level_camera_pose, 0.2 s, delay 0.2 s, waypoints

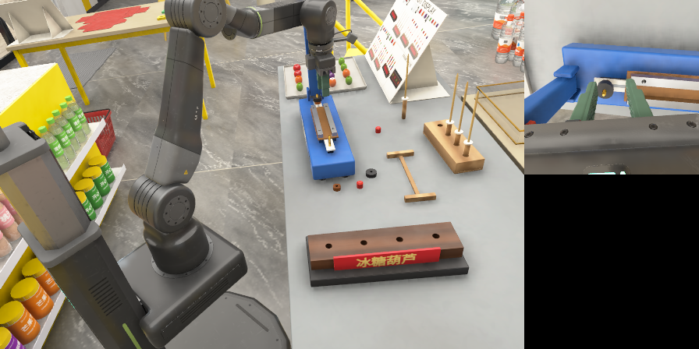R 106 541 1106, 0 100 7, 16 7 -98, 37. Base. Camera 664, -9 60 79, 99 15 0
R526635527500600507516507402037 B500500500

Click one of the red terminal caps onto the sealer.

R545640516499600505578504437037
